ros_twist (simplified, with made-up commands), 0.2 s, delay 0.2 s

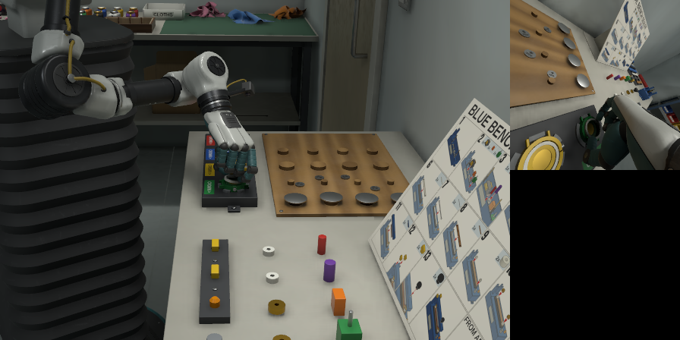R 190 -454 28, -17 -5 -98, 14 -99 3, 19, tips 17 23 106, 17 70 108, 6 44 68, -10 41 61, -21 40 55. Base. Camera -411 -1452 551, 50 77 -39, 84 -54 2

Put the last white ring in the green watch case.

twist: {linear: {x: 0.000, y: -0.003, z: -0.007}, angular: {x: 0.03, y: -0.22, z: 0.00}}
gripper: {position: 0.016}
thumb: {thumb_x: 0.000, thumb_y: 0.000, thumb_z: 0.000}
index: {index_x: 0.000, index_y: 0.000, index_z: 0.000}
middle: {middle_x: 0.000, middle_y: 0.000, middle_z: 0.000}
ring: {ring_x: 0.000, ring_y: 0.000, ring_z: 0.000}
little: {little_x: 0.000, little_y: 0.000, little_z: 0.000}
cmd_vel: {linear: {x: 0.000, y: 0.000}, angular: {z: 0.00}}
